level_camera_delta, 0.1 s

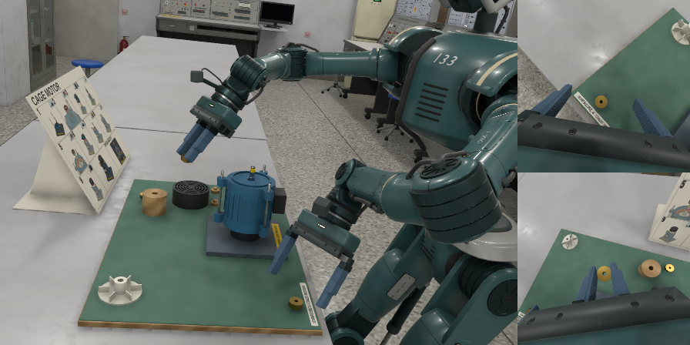R -109 338 981, -51 78 -36, -57 -1 82, 24. L 124 477 755, -41 84 -35, -65 0 76, 110. Base. Camera 540, 4 35 94, 99 -11 0

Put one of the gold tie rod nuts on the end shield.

R539473503500512499487 L500500500500500500500 B500500500
